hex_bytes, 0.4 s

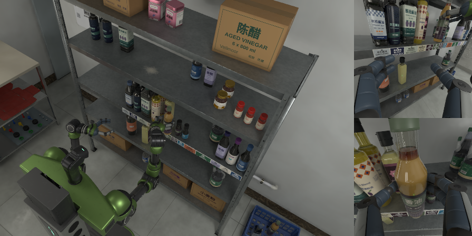R 46 1334 1185, 54 26 80, 83 0 -56, 52, tips 0 -37 145, 12 33 147, -12 32 146. L -338 1465 1213, 91 8 41, 41 0 -91, 74, tips 0 46 146, 12 -45 147, -12 -45 147. Base. Camera 2442, 6 74 67, 100 -8 0

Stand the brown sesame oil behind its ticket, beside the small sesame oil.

788806906800800800B4180080080080080080080080080080080080080080080068C800800800800800800800800800800800800
